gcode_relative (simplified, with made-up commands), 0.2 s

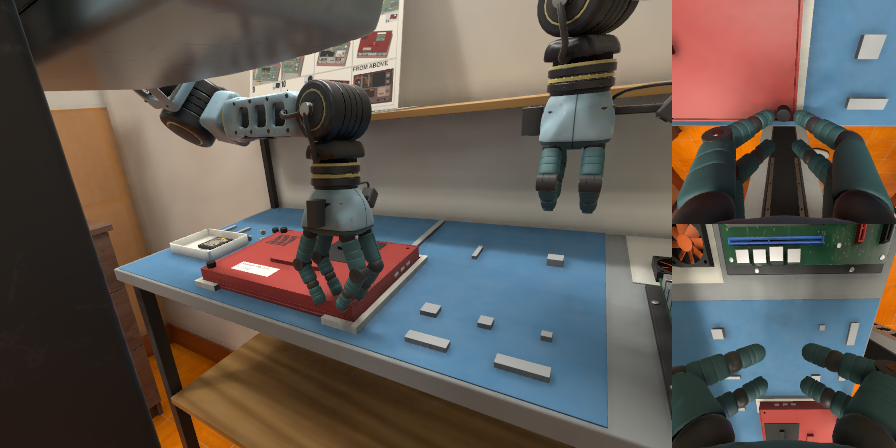R 370 -227 929, 0 1 -100, -100 0 0, 30, tips 19 -23 109, 19 23 109, -19 23 109, -19 -23 109. L 213 4 854, -14 0 -99, 0 -100 0, 18, tips 19 17 131, 19 -17 131, -19 -18 131, -19 17 131. Base. Camera -114 -250 1073, 76 57 -30, 57 -81 -11

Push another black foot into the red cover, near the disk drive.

T2 G91 G1 X-0.2 Y0.5 Z6.7 A0.4 B-0.8 C0.0 S18.2
